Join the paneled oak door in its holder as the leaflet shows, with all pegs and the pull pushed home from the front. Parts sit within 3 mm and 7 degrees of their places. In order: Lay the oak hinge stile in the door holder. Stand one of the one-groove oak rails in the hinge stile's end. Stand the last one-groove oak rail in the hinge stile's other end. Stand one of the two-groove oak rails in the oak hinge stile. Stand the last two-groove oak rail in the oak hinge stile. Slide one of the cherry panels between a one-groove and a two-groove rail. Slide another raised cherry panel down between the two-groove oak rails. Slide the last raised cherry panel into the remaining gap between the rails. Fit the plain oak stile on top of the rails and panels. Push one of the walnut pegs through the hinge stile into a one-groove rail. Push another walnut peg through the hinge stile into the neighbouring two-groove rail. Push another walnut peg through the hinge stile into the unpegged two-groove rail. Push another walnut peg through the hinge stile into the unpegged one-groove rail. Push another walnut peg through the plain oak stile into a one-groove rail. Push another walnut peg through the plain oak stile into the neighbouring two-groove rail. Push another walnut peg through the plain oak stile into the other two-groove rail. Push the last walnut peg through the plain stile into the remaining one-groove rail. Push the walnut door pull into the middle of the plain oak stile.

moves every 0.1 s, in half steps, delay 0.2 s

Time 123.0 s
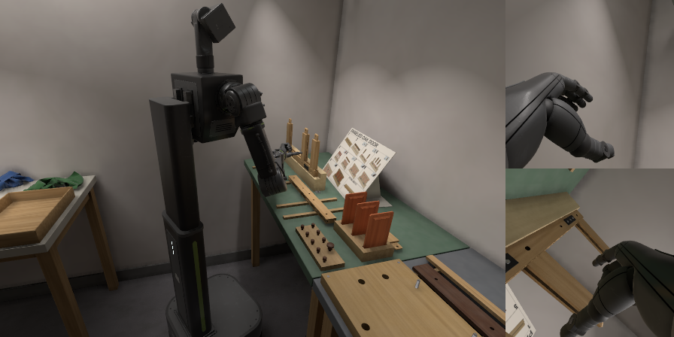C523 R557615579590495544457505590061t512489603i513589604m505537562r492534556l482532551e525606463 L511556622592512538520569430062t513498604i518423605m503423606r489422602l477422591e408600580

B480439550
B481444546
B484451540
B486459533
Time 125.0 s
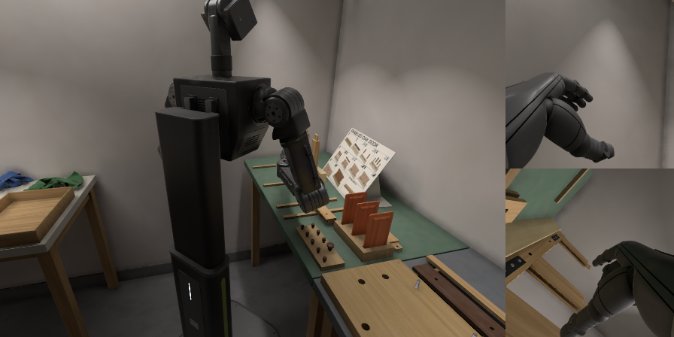C523 R554615562576495564436505576061t512489603i513589604m505537562r492534556l482532551e550606443 L500556592580512559536569437062t513498604i518423605m503423606r489422602l477422591e409600530

R503500492498494496500t500505502i500489502
R511500486497488490500t500511501i500483502
R518502476493478482500t500511501i500484501
R528502469491470476500t500512500i500488500
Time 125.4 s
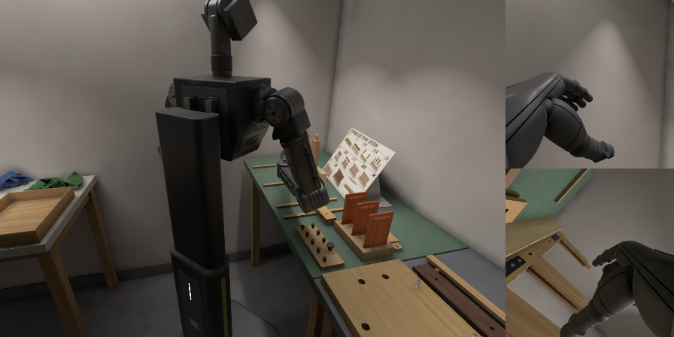C523 R554615561575494566435506575056t513492604i513583605m505537562r492534556l482532551e551606442 L500556592580512559536569437062t513498604i518423605m503423606r489422602l477422591e409600530

R532502464489466472500t500511500i500496500
R533502465490464470500t500503500i500496500l500501499
R529500467490462470500t501514499i501485498m500500498r500500498l501501498e511490456
R531504465490462470500t500503500i500498500m500499500r500501500l501500500e471510456
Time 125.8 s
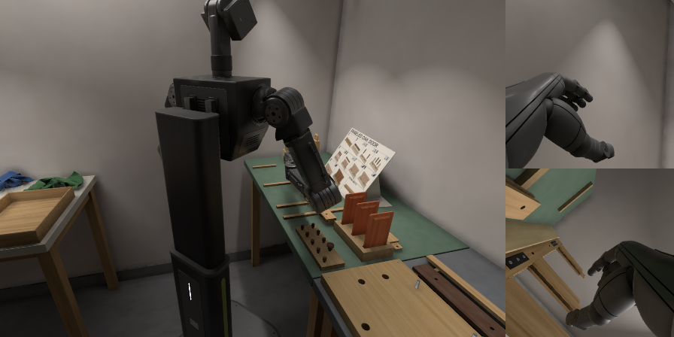C523 R558615557563489577425519563034t513506605i513569605m505537562r492534556l482532550e562601436 L500556592580512559536569437062t513498604i518423605m503423606r489422602l477422591e409600530

R531504461488462469500t500503500m500500501r500501500e474508461
R533504459488462469500m500500501r500500501l500500501e498496469
R534502461488462469500
R536502465488462469500i500501500
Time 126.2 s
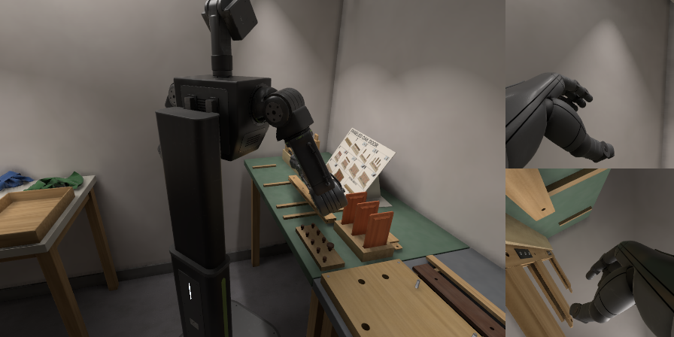C523 R562616552542485590418536545027t513511605i513566605m505536562r492534555l483533550e559601429 L500556592580512559536569437062t513498604i518423605m503423606r489422602l477422591e409600530

R536502465488462469500
R535500466488460469500
R532498467490462470500
R531498468490462470500
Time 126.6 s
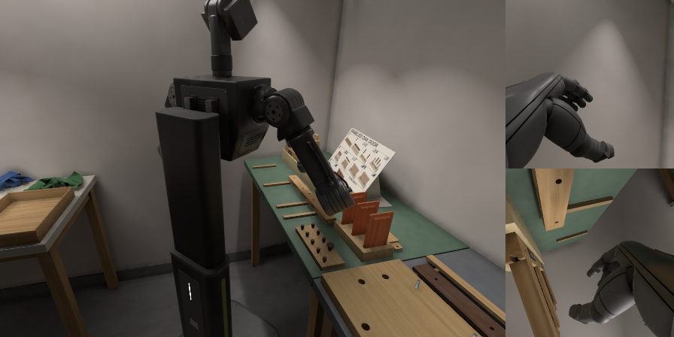C523 R568616547519486597419553524029t513511605i513567605m505537562r492534556l482533550e566596426 L500556592580512559536569437062t513498604i518423605m503423606r489422602l477422591e409600530

R531500468490464470500
R531500468488462469500
R532500467488462469500
R532498467488462469500
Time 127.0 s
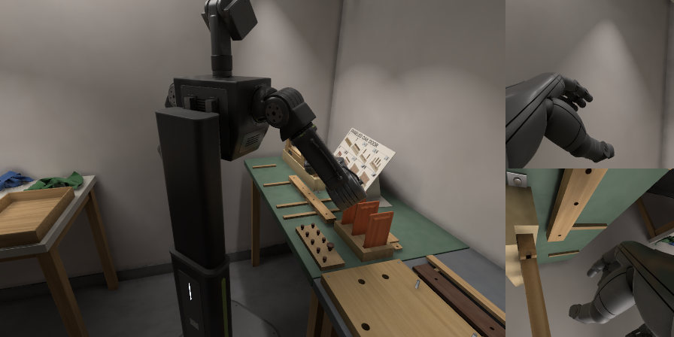C523 R572617542495490599426567503029t513511605i513567605m505537562r492534556l482533550e573590426 L500556592580512559536569437062t513498604i518423605m503423606r489422602l477422591e409600530

R534498468488462469500
R533498469488460469500
R531498468488460469500
R531498468488462469500
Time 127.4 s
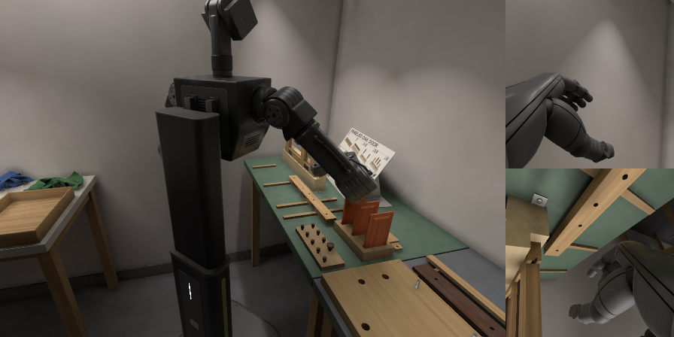C523 R577617536473499596441579484029t513511605i513567605m505537562r492534556l482533550e580585428 L500556592580512559536569437062t513498604i518423605m503423606r489422602l477422591e409600530

R530498470488464469500
R529496471488464469500e532464521
R529498471487462470500e536454522
R529498471488462469500e539446521
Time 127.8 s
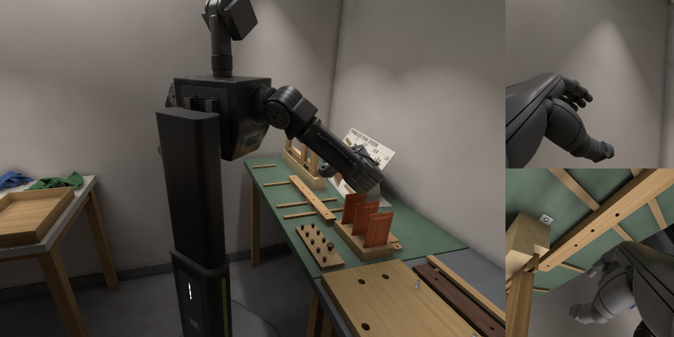C523 R582618531454512588461586468029t513511605i513567605m505537562r492534556l482533550e585579431 L500556592580512559536569437062t513498604i518423605m503423606r489422602l477422591e409600530

R530500470488462469500e538442523
R530502470488462469500e533444522
R530508470487462468500e531446525
R530512470487462468500e527450525
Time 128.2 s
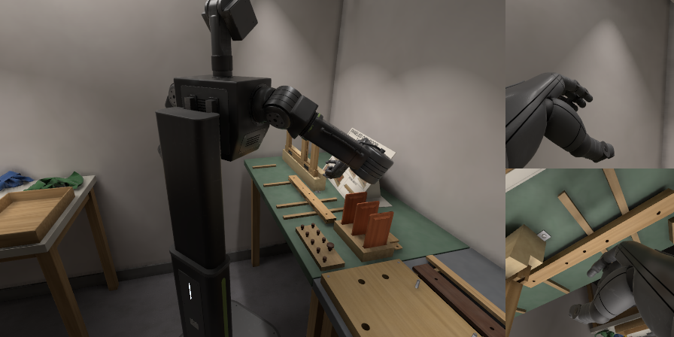C523 R587618525438528573487588455029t513511605i513567605m505537562r492534556l482533550e591570434 L500556592580512559536569438062t513498604i518423605m503423606r489422602l477422591e409600530

R530514470487460468500e524452525
R529514471488462469500e519456524
R526514472488462469500e516460522
R525514473488464469500e513464522
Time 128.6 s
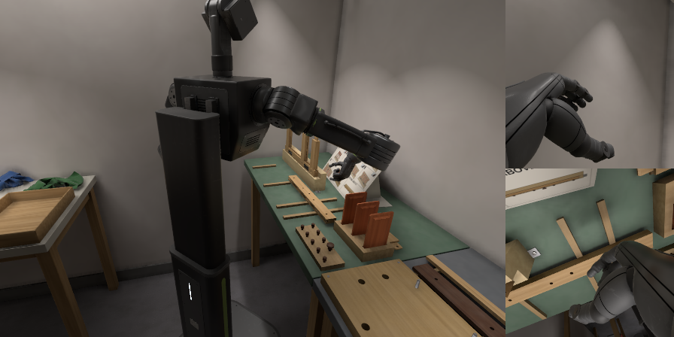C523 R591621521431543558511586449029t513511605i513567605m505537562r492534556l482533550e595562438 L500556591580512559536569437062t513498604i518423605m503423606r489422602l477422591e409600530

R526514472488464469500e513464522
R526514472488462469500e512464521
R524514471488462469500e512462521
R524514471488462469500e510460520
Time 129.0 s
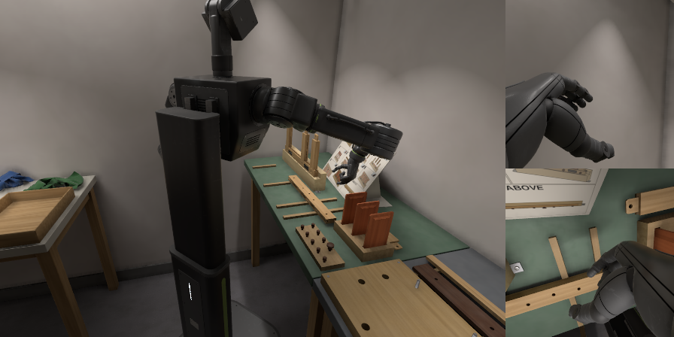C523 R596624516429558540536578449029t513511605i513567605m505537562r492534556l482533550e597556441 L500556591580512559536569437062t513498604i518423605m503423606r489422602l477422591e409600530

R524516471487462468500e509460522
R524516471487460468500e507462520
R524516471487460468500e506464522
R523516472488460469500e506464522
